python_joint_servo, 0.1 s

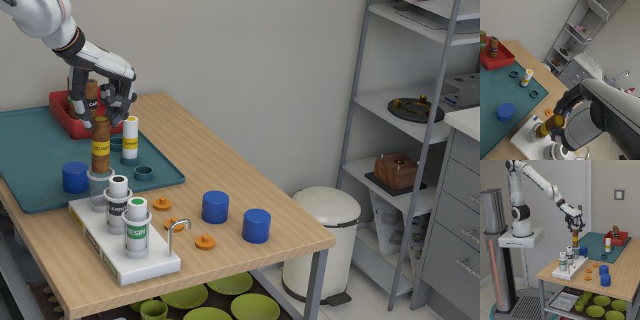R joints 29 -10 131 24 32 -57, 506 -160 244, 1 0 -100, 100 -8 1, 29, tips 22 42 176, 33 92 178, 9 92 177, -14 57 86, -30 57 77. Torso joints 556. Base. Camera -385 -1318 915, 67 58 -46, 68 -73 8
arm.servo_j([0.504, -0.169, 2.281, 0.427, 0.556, -0.997])
arm.gripper.move(0.029)
arm.move_thumb(0.022, 0.042, 0.176)
arm.move_index(0.033, 0.092, 0.178)
arm.move_middle(0.009, 0.092, 0.177)
arm.move_ring(-0.014, 0.057, 0.086)
arm.move_little(-0.030, 0.057, 0.077)
torso.move(0.556)
base.move(0.000, 0.000, 0.000)

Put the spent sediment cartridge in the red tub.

arm.servo_j([0.446, -0.174, 2.202, 0.307, 0.646, -0.905])
arm.gripper.move(0.015)
arm.move_thumb(0.022, 0.051, 0.174)
arm.move_index(0.032, 0.086, 0.176)
arm.move_middle(0.009, 0.087, 0.176)
arm.move_ring(-0.014, 0.058, 0.082)
arm.move_little(-0.030, 0.058, 0.074)
